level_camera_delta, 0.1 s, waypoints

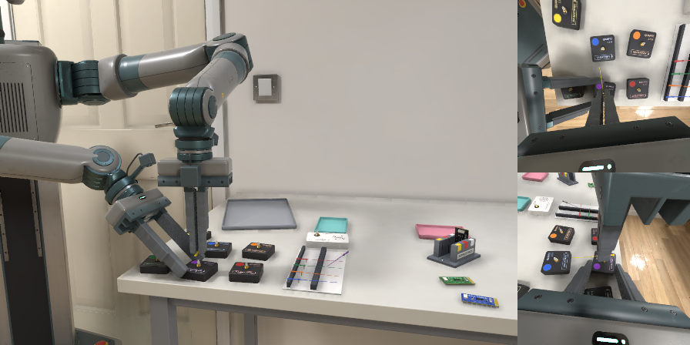R -137 303 753, 69 67 -26, -35 -1 -94, 55. L -118 270 753, 0 100 0, 100 0 -10, 4. Camera 324, 0 17 99, 100 2 0

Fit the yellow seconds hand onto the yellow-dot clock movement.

R499500500501500500511 L500492500500500500496
